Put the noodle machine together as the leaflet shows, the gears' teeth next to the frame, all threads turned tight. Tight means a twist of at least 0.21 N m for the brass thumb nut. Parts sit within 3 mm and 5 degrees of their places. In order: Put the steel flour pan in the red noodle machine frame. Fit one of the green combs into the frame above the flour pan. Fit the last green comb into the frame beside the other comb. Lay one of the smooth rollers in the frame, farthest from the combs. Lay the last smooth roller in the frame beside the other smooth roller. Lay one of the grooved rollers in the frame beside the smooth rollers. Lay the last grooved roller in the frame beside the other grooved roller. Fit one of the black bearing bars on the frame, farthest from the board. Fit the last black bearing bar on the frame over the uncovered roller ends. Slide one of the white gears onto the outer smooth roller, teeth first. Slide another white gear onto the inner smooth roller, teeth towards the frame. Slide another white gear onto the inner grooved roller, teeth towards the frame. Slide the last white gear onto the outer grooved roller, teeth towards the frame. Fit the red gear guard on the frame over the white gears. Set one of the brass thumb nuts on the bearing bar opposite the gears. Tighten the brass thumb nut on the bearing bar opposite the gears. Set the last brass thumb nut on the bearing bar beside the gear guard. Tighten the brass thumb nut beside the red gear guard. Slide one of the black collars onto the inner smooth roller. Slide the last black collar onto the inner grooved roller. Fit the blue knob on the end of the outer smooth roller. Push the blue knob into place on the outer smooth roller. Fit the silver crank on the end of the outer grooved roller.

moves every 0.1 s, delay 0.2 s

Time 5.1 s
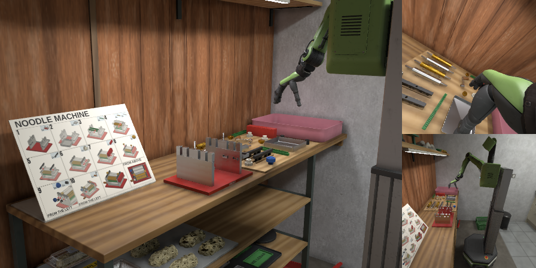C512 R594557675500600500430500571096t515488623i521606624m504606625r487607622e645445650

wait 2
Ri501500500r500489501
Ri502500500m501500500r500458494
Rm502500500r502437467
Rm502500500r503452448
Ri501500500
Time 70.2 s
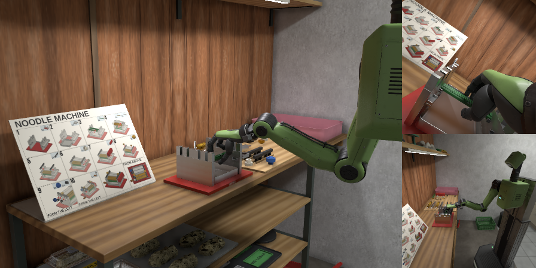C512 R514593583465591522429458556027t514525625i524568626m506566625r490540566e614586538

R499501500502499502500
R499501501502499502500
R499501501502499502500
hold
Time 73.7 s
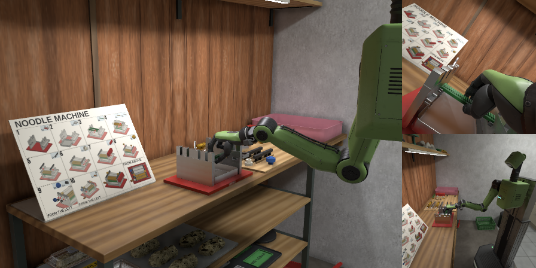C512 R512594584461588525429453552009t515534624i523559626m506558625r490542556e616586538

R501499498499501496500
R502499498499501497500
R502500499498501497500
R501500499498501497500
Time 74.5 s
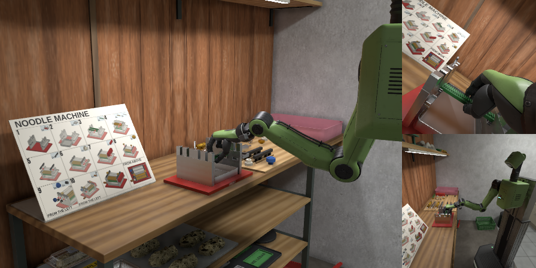C512 R512594584469592522427462556009t515535623i523559626m506559625r490542556e611585538

R502500499499501496500
R501500498498501496500
R501500498498501496500
R501501499498501497500
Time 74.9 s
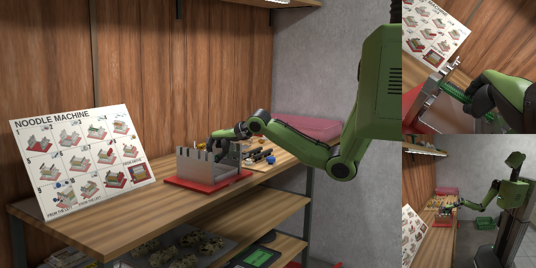C512 R512594584474594521426467558009t515535624i525559626m506560626r490543556e608585538

R501501499499500497500
R501500498499500496500
R501501499498501496500
R501501499498501496500i497489496m500491496
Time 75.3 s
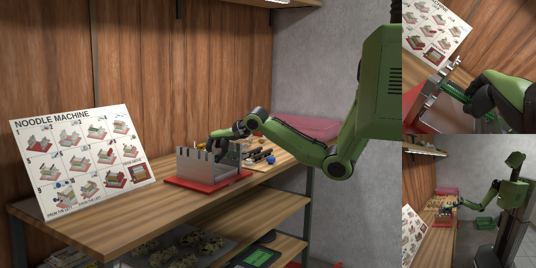C512 R512594584478596519425471560009t515535624i525559626m506560626r490543556e606584539

R501501499498501497500
R501501499499500497500
hold
hold
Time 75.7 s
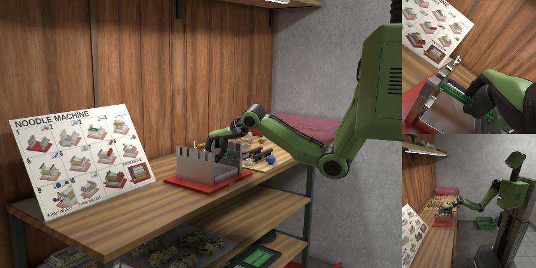C512 R512595584483597516425477561009t515535624i524559626m507560626r490543556e603583539

hold
hold
Rt502510497m499490495
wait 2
R500499499500500500500
hold
R501500499
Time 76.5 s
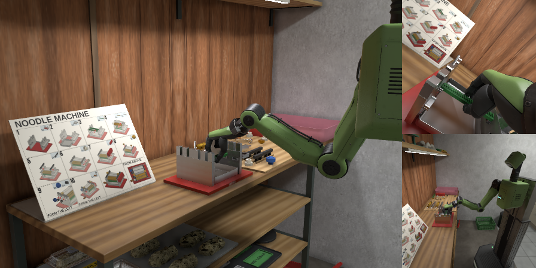C512 R512594584484597516424477561009t515535624i524559626m507559626r490543556e602583539

hold
R500499499
hold
hold
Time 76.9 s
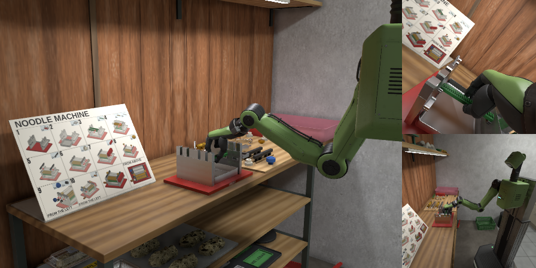C512 R512594584484597516424477561009t515534624i524558626m507559625r490543556e602583539

R501500500
hold
Rt501506498i499496498m499496498
Rt499500500i500501500m500500501
Rt500499500i500502500m500502500
Rt500497500i500502500m500503500
Rt500496500i500503500m500503499
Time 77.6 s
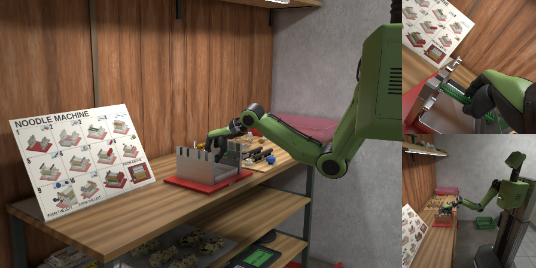C512 R512594584484597516424477561011t515533624i524559626m507559626r490543556e602583539

Rt500492500i500509500m500507500r500499502
Rt500495500i500508500r500498506
Rr500497507
Ri500501500r500499506
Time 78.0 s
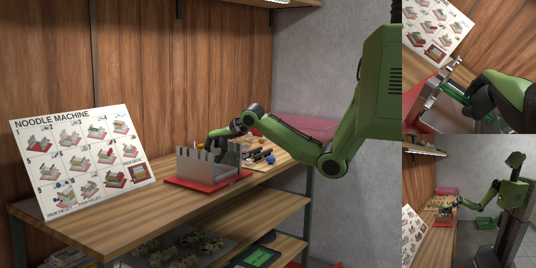C512 R512594584484597516424477561018t514530624i524562626m507562625r490543556e602583539

Rt501500500r500500504
hold
hold
hold
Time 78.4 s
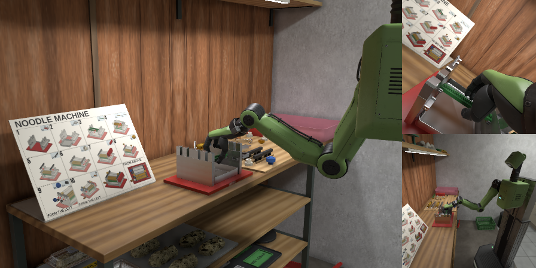C512 R512594584484597516424477561028t514526624i524569626m507568626r490540564e602583539

hold
R500487500
R500472500500501499500
R499459500501501499500
R499453501501501500500t500499500i500498499m500499499
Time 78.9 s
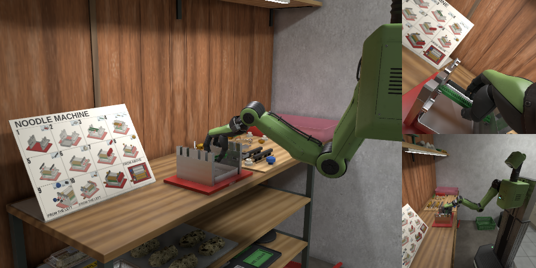C512 R512591584484597517424477561028t515526624i524569626m507568626r490541565e601582540

R500449510503503501500t500505499i500495499m499496499
R501451523506504503500t500502500i500498500m500499500
R504465548513505508500t501508499i500496499m500497499
R508480571519505513500t500499501i500501500m500501500
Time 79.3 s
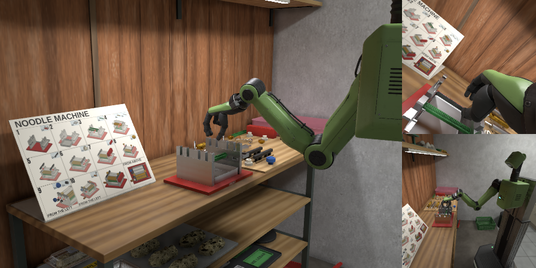C512 R512571587484597521427474563023t515528624i524565625m506565625r490541565e593577545

R514483583523503515500
R519477583525499516500
R525467577527495516500
R530458569528489514500
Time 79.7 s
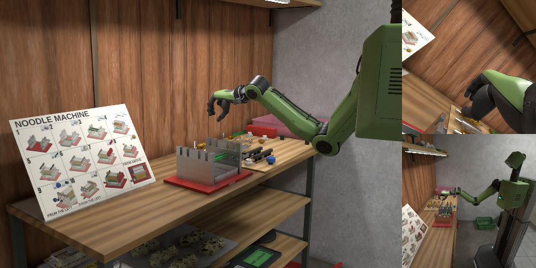C512 R515560617470583547437446556023t515528624i524566625m506566625r490541565e603571560

R533450557528484512500
R533446544526479508500
R530448527522477504500
R526452512518476501500
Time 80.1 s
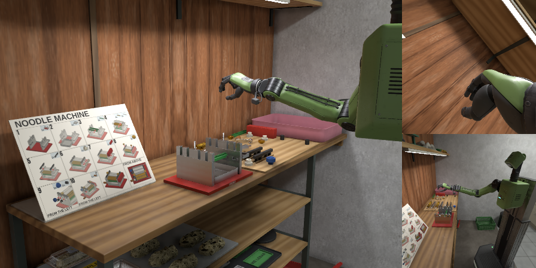C512 R526541645446552566444419518024t515528625i524566625m506566625r490541565e628555577

R522460501515478499500
R520467496511480498500
R516475493508484497500
R512482493505488497500
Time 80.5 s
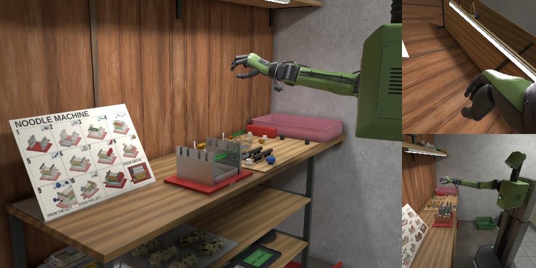C512 R537521649425536556445419479024t515528625i524566625m506566625r490541565e643531586

R507490495503493498500
hold
hold
hold
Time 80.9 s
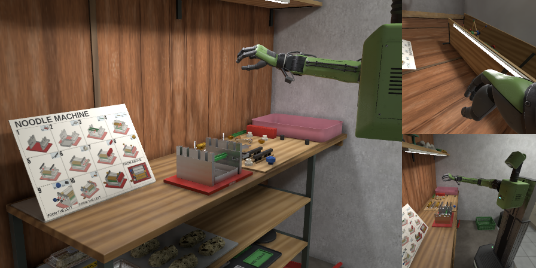C512 R541515647419536546447423465024t515528625i524566625m506566625r490541565e647521587

B500500501
B500500506
B500500514
B500500522
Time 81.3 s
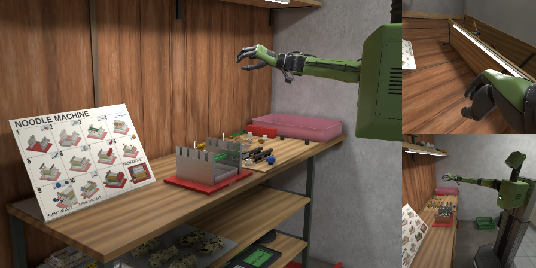C512 R541515647419535546447423465024t515528625i524566625m506566625r490541565e646521587

R498500499 B500500529
B500500536
R499500499 B500500543
R499500499 B500500548
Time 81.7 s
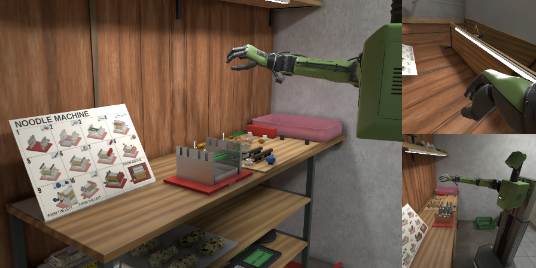C512 R528515641416535540449423462024t515528625i524566625m506566625r490541565e639521589

B500500554
R499500499 B500500560
B500500565
B500500570
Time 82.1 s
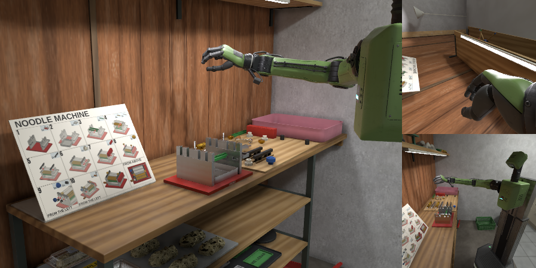C512 R502515625411535528455423455024t515528625i524566625m506566625r490541565e621521590

B500500574
R500500499 B500500578
B500500580
B500500582
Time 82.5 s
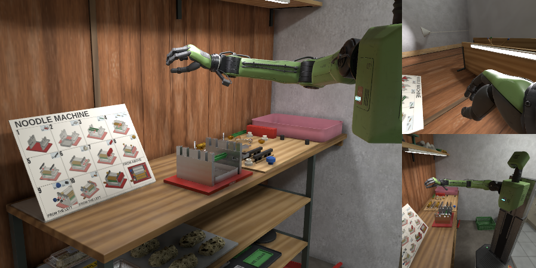C512 R474515601407535511464423447024t515528625i524566625m506566625r490541565e595521588

R500499499 B500500585
B500500586
B500500588
B500500587
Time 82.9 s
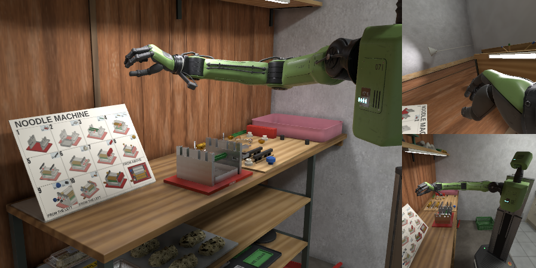C512 R442515556408535485480423440024t515528625i524566625m506566625r490541565e566521578

B500500587
B500500585
B500500583
B500500580
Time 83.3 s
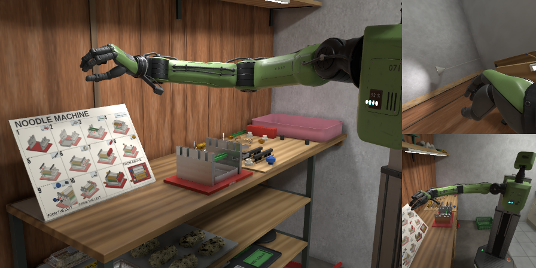C512 R425515514413535465494423437024t515528625i524566625m506566625r490541565e538521561

B500500577
B500500574
B500500569
B500500565
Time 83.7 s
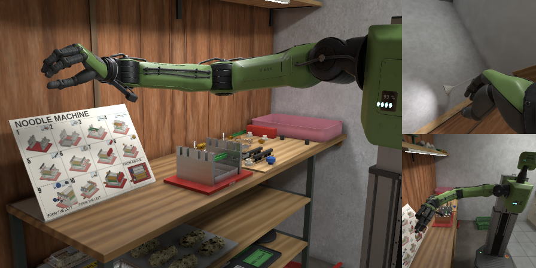C512 R418515461425535444511423437024t515528625i524566625m506566625r490541565e517521538

B500500559
B500500553
R500500501 B500500547
B500500541
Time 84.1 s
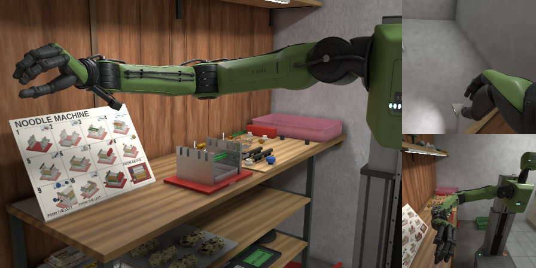C512 R422515423437536431522423440024t515528625i524566625m506566625r490541565e504521517

B500500534
B500500527
R500499501 B500500520
B500500513
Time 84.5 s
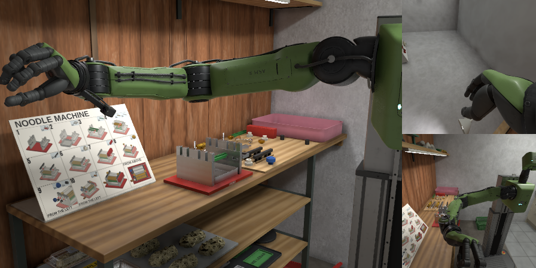C512 R428515401446536424529423443024t515528625i524566625m506566625r490541565e498521502

R499499501 B500500506
B496500501
R500500501 B488500500
B478500500
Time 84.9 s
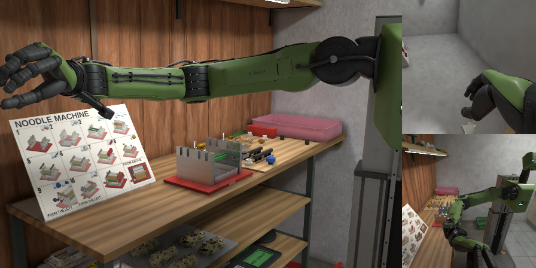C512 R429515395448535422531423444024t515528625i524566625m506566625r490541565e496521497

B469500500
B460500499
B452500500
B445500500
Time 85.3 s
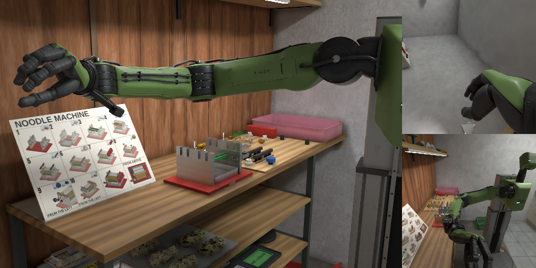C512 R433515402448536422531423444024t515528625i524566625m506566625r490541565e500521504

B439500500
B435500500
B432500501
B430500501
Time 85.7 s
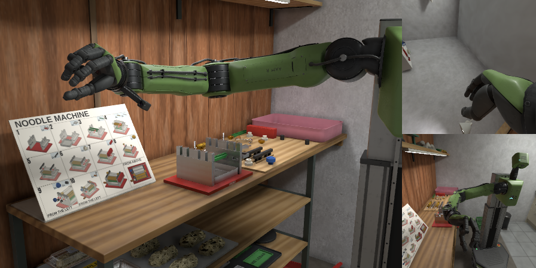C512 R444515422448536422531423444024t515528625i524566625m506566625r490541565e511521524

B428500501
B429500500
B431500500
B434500500
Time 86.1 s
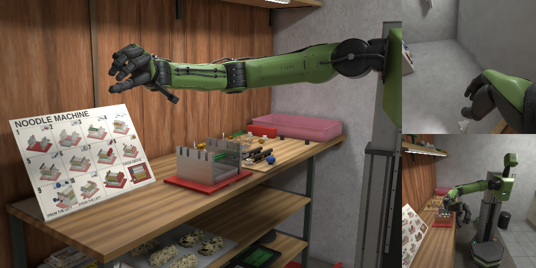C512 R459515451448536422531423444024t515528625i524566625m506566625r490541565e524521550

B438500501
B444500501
B451500500
B458500500
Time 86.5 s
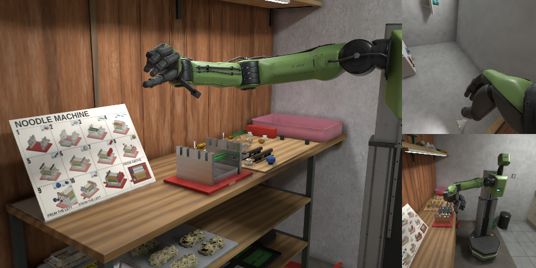C512 R473515476448535422531423445024t515528625i524566625m506566625r490541565e538521574

B466500500
B476500500
B486500500
B494500499
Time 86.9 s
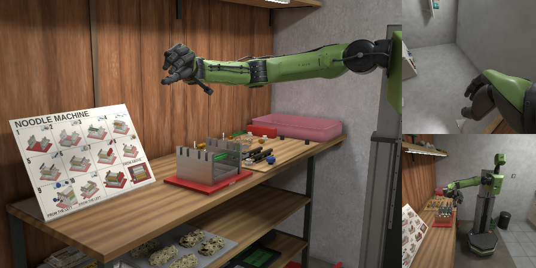C512 R481515491448535422531423445024t515528625i524566625m506566625r490541565e546521591

B499500494
B501500485
B500500473
R500499502 B500500463
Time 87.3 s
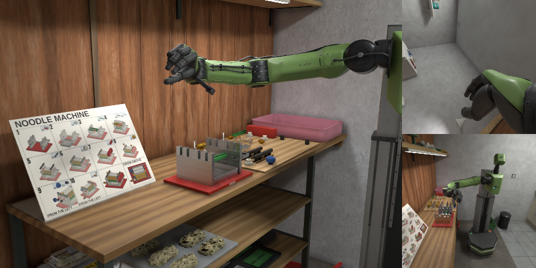C512 R481515493448535422531423444024t515528625i524566625m506566625r490541565e548521595

B500500453
B500500445
R499500500 B500500438
B500500431
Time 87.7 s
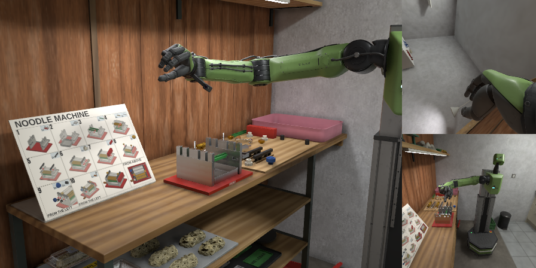C512 R474515517439535429524423441024t515528625i524566625m506566625r490541565e552521607

B500500426
B500500421
B500500419
R500499500 B500500418
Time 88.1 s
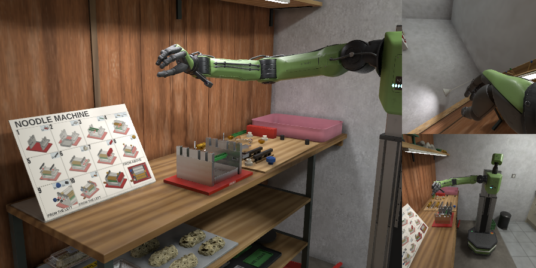C512 R470515559426535443511423437024t515528625i524566625m506566625r490541565e564521629

B500500417
B500500418
B500500422
R500500499 B500500426
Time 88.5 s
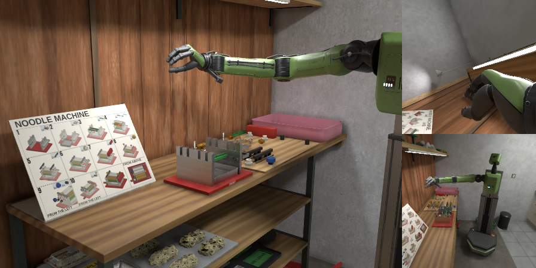C512 R474515601415535460498423437024t515528625i524566625m506566625r490541565e584521653

B500500431
B500500438
R500500499 B500500446
B500500455
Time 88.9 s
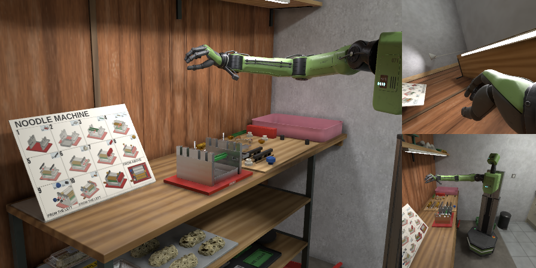C512 R491515648408535482482423439024t515528625i524566625m506566625r490541565e607521670

R500500498 B500500464
B500500474
R499500498 B500500485
R499500497
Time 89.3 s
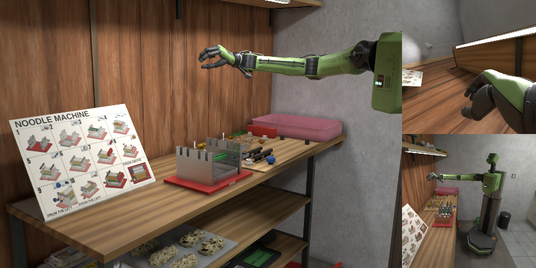C512 R503515670407535493475423442024t515528625i524566625m506566625r490541565e623521678

hold
hold
hold
hold
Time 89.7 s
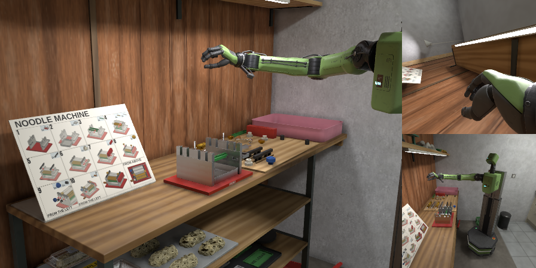C512 R505515672407535495474423442024t515528625i524566625m506566625r490541565e626521679

hold
R500503499e500504500
R500509499e500509500
R500515500e500515500
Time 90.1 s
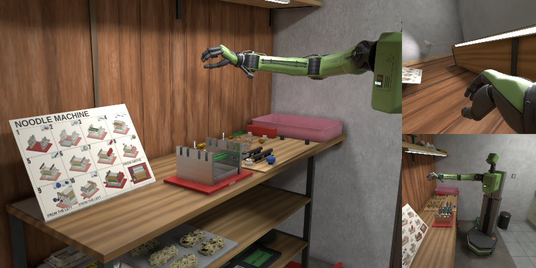C512 R505515672407535495474423442024t515528625i524566625m506566625r490541565e626521679

R500520501e500519500
R500524500e500523500
R500526499e500525499
R500526499e500525500
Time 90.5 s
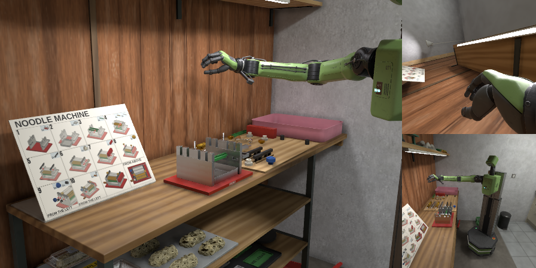C512 R505522672407536495474423442024t515528625i524566625m506566625r490541565e626527679

R500522500e500522500
R500521500e500521500
R500519500e500520500
R500520499e500520500
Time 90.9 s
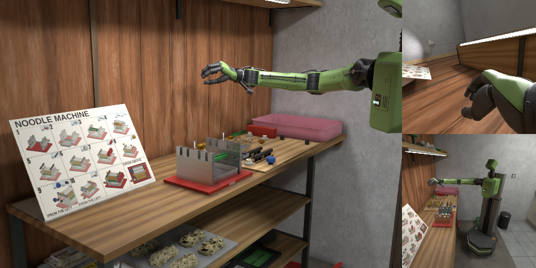C512 R505533672407535495474423442024t515528625i524566625m506566625r490541565e626537679

R500519499e500519500
R500519499e500519500
R501519500e500519500
R501520500e500520500
